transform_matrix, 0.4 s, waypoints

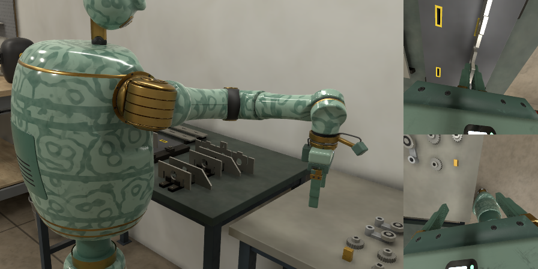R 392 -445 188, 0 0 -100, -86 -50 0, 110. L 407 502 100, 0 0 -100, -98 -18 0, 6. Base. Camera -423 -1029 650, 58 75 -32, 80 -61 3
right matrix: 0.504 -0.864 0.004 0.392 -0.864 -0.504 0.000 -0.445 0.002 -0.003 -1.000 0.188; gripper: 0.110
left matrix: 0.179 -0.984 -0.001 0.407 -0.984 -0.179 0.002 0.502 -0.002 0.001 -1.000 0.100; gripper: 0.006
base: 0.000 0.000 0.000

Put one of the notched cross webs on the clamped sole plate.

right matrix: 0.515 -0.857 0.004 0.392 -0.857 -0.515 0.000 -0.446 0.002 -0.004 -1.000 0.189
left matrix: 0.176 -0.984 0.005 0.405 -0.984 -0.176 0.002 0.500 -0.001 -0.006 -1.000 0.092; gripper: 0.000
